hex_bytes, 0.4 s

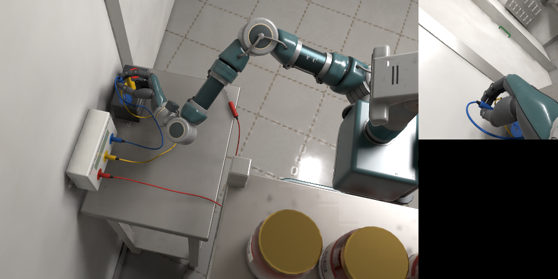R -208 1021 636, -97 -1 22, 22 -3 97, 9, tips 15 33 125, 25 57 125, 8 57 126, -10 43 56, -22 42 51. Base. Camera 1211, 3 91 41, 100 -3 0

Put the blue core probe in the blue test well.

7C07F27E7800800800FFF800800800800800800800800800800800800800800800800800800
